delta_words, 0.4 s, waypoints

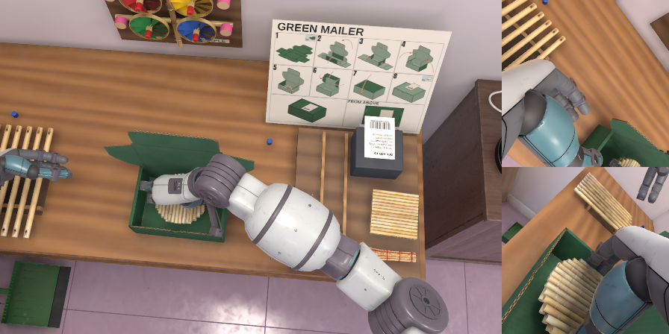R -176 1172 324, 2 99 16, -99 1 10, 119, tips 21 -14 152, 30 126 154, 5 125 155. L -424 1048 358, 87 48 8, 44 -71 -55, 55, tips 21 -20 153, 30 -96 155, 6 -96 154. Base. Camera 2100, 0 95 32, 100 0 0

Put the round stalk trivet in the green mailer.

R left 4 down 66 away 3 tipleft 1 close 15t500524505i499484503m500493501 L right 1 up 1 close 1t500500500i500500500
